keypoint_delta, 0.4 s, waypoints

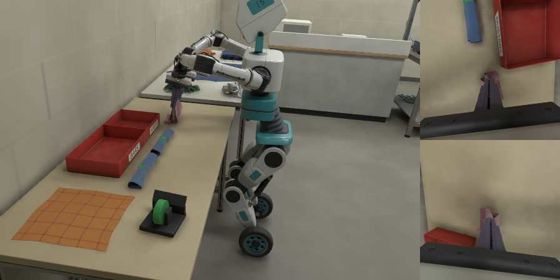R -149 651 1984, -21 98 -5, 97 20 -15, 2. L -169 651 1849, -19 98 3, -97 -20 15, 2. Base. Camera 770, 2 42 91, 100 -5 0

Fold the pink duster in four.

R527525496500499499491498500 L519523497517504498508500499 B501500500
